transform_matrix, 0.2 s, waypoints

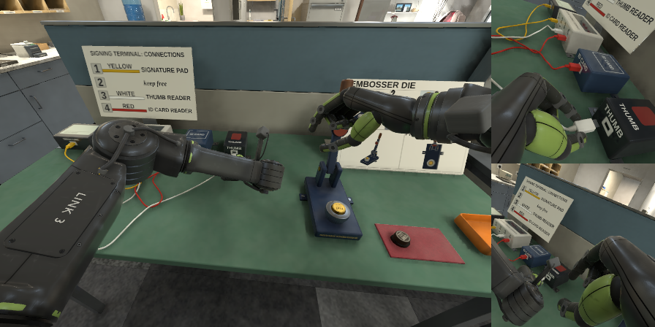R 430 -103 265, 25 52 -82, 75 43 50, 15, tips 14 25 124, 15 68 125, 7 43 74, -10 41 66, -21 39 60. L 618 100 50, 84 7 -54, 6 -100 -3, 6, tips 14 -30 125, 16 -57 126, 6 -45 63, -10 -43 56, -22 -42 51. Base. Head 5 39. Camera 107 6 452, 77 7 -63, 9 -100 0
right matrix: -0.612 0.750 0.249 0.430 0.739 0.432 0.517 -0.103 0.280 0.501 -0.819 0.265; gripper: 0.015; thumb: 0.014 0.025 0.124; index: 0.015 0.068 0.125; middle: 0.007 0.043 0.074; ring: -0.010 0.041 0.066; little: -0.021 0.039 0.060
left matrix: 0.543 0.057 0.838 0.618 0.002 -0.998 0.067 0.100 0.840 -0.034 -0.542 0.050; gripper: 0.006; thumb: 0.014 -0.030 0.125; index: 0.016 -0.057 0.126; middle: 0.006 -0.045 0.063; ring: -0.010 -0.043 0.056; little: -0.022 -0.042 0.051
base: 0.000 0.000 0.000
head: 0.094 0.681

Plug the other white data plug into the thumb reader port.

right matrix: -0.612 0.750 0.250 0.430 0.740 0.432 0.516 -0.103 0.279 0.501 -0.819 0.265; thumb: 0.014 0.026 0.124; middle: 0.006 0.043 0.073; ring: -0.010 0.041 0.065
left matrix: 0.597 -0.021 0.802 0.629 0.005 -1.000 -0.030 0.106 0.802 0.022 -0.597 0.041; gripper: 0.000; thumb: 0.016 -0.046 0.120; index: 0.018 -0.042 0.121; ring: -0.011 -0.042 0.056; little: -0.021 -0.041 0.052
head: 0.092 0.681
